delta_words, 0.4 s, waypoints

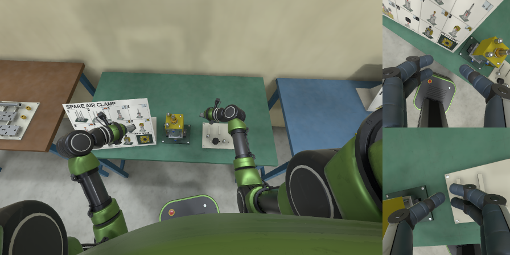R 95 844 482, -9 92 38, 97 16 -17, 6, tips 0 -10 141, 12 13 144, -12 13 144. L -275 660 302, -6 92 40, 88 -14 46, 39, tips 0 29 146, 12 -27 146, -12 -28 146. Base. Camera 1001, 0 89 45, 100 0 0

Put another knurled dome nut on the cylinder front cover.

R right 98 down 83 near 78 tipnear 23 cw 18 tipright 2 open 17t500489504i500506502m500506502 L right 0 tipaway 0 open 1t500500500i500500500m500499500 B500500500
